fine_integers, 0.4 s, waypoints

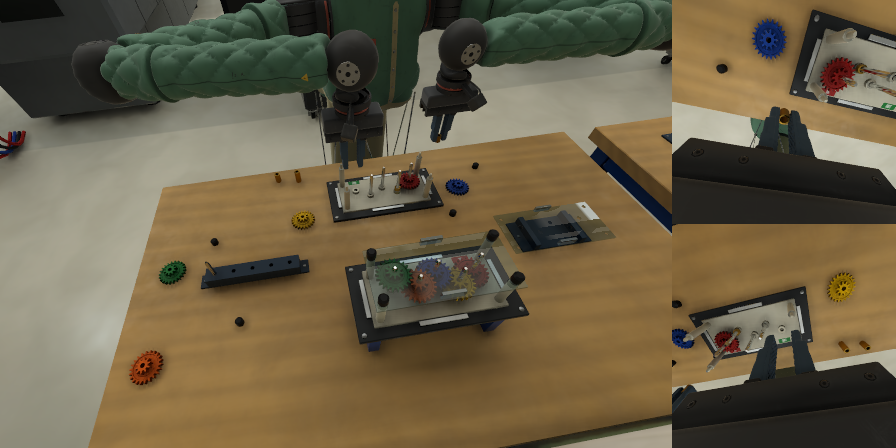R 631 -193 152, 0 0 -100, -4 -100 0, 21. L 546 46 116, -1 0 -100, -4 -100 0, 13. Camera 1126 -303 587, -61 8 -79, 19 98 -5
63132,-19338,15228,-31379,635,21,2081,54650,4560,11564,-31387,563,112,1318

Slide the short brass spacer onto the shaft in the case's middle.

69052,-33718,14260,-31409,641,-9,2081,59107,-9236,12690,-31410,551,67,0
